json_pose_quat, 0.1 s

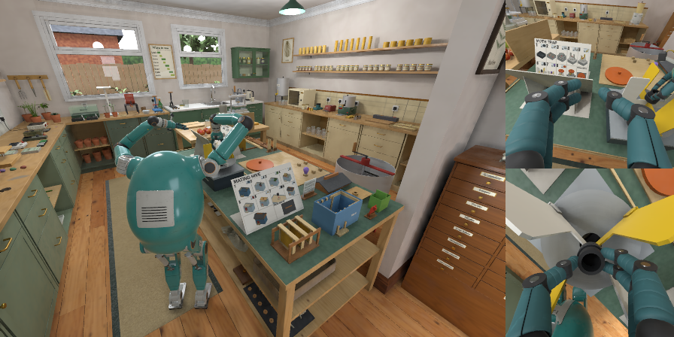R 415 -254 251, 13 -1 -99, -11 -99 0, 29, tips 0 -23 145, 12 24 146, -12 23 146. L 537 -1 389, 57 -74 -36, -79 -61 0, 25, tips 0 21 146, 12 -20 147, -12 -20 147. Base. Camera -1069 -433 792, 90 -4 -43, -5 -100 -1
{"right": {"position": [0.415, -0.254, 0.251], "rotation": [0.003, 0.996, -0.057, 0.066], "gripper": 0.029, "thumb": [0.000, -0.023, 0.145], "index": [0.012, 0.024, 0.146], "middle": [-0.012, 0.023, 0.146]}, "left": {"position": [0.537, -0.001, 0.389], "rotation": [0.250, 0.740, -0.363, 0.507], "gripper": 0.025, "thumb": [0.000, 0.021, 0.146], "index": [0.012, -0.020, 0.147], "middle": [-0.012, -0.020, 0.147]}, "base": [0.000, 0.000, 0.000]}

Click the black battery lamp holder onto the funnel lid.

{"right": {"position": [0.415, -0.254, 0.242], "gripper": 0.014, "thumb": [0.000, -0.008, 0.140], "index": [0.012, 0.012, 0.144], "middle": [-0.012, 0.013, 0.144]}, "left": {"gripper": 0.024, "thumb": [0.000, 0.022, 0.145], "index": [0.012, -0.020, 0.146], "middle": [-0.012, -0.021, 0.147]}}
